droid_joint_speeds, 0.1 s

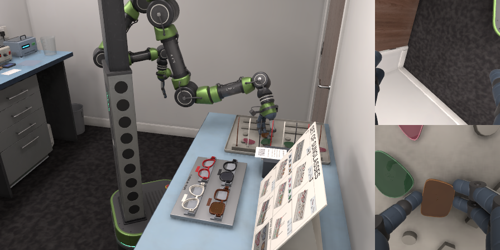R joints 30 9 101 -33 -86 -127, 455 -510 923, 0 -1 -100, -3 100 -1, 36, tips 0 -27 146, 12 27 147, -12 25 147. L joints -3 -46 143 0 -104 -12, 235 192 919, 51 -16 -84, -82 20 -53, 126, tips 0 75 145, 12 -74 147, -12 -74 147. Torso joints 689. Base. Camera -292 -1709 1652, 27 85 -44, 95 -31 -2

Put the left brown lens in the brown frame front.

[0.00, 0.02, 0.06, 0.00, -0.06, -0.04, 0.84, 0.000, 0.014, -0.001, 0.000, -0.010, 0.000, 0.000, -0.012, 0.000, 0.00, 0.00, 0.00, 0.00, 0.00, 0.00, 0.00, 0.000, 0.000, 0.000, 0.000, 0.000, 0.000, 0.000, 0.000, 0.000, 0.000, 0.000, 0.000, 0.00]
